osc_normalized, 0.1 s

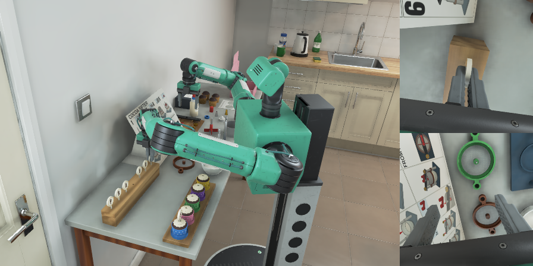R 328 -468 243, 1 0 -100, -92 40 -1, 77. L 521 -184 102, 0 1 -100, -90 44 1, 5. Camera 483 1141 930, -12 -88 -47, -99 12 4

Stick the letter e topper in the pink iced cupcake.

[0.000, 0.000, 0.000, 0.000, 0.000, 0.000, -0.40, 0.001, 0.001, 0.041, 0.000, 0.000, 0.000, 1.00]
